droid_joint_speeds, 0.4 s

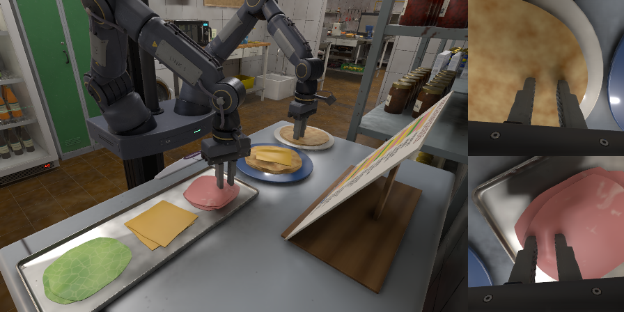R joints -3 46 6 84 -30 57 44, 539 -161 21, 0 0 -100, -32 -95 0, 19. L joints -3 40 -4 87 -22 54 10, 529 228 30, 0 0 -100, -3 -100 0, 23. Torso joints 524. Base. Camera 920 -577 402, -57 67 -48, 75 66 4

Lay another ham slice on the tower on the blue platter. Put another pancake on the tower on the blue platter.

[0.00, 0.00, 0.00, 0.00, -0.01, 0.00, -0.01, 0.87, 0.00, 0.00, 0.00, 0.00, 0.00, 0.00, 0.00, 0.82, -0.001, 0.000, 0.000, 0.000]
